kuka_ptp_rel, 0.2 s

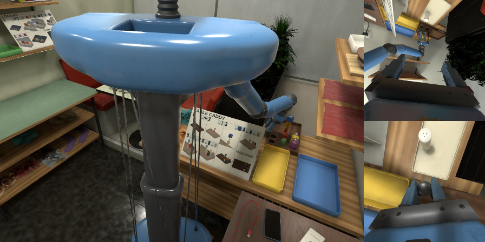R joints 45 39 50 13 -104 42, 481 -547 117, -3 33 -94, 100 9 0, 35. L joints -14 31 109 60 -106 -41, 511 -86 437, -3 -85 -53, 100 -4 0, 94. Torso joints 846. Base. Camera -708 -158 915, 82 12 -56, 16 -99 2

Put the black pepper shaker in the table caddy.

R: PTP_REL {A1 2.72, A2 1.47, A3 -3.43, A4 -0.81, A5 1.34, A6 -3.15}
R: GRIP(31.4)
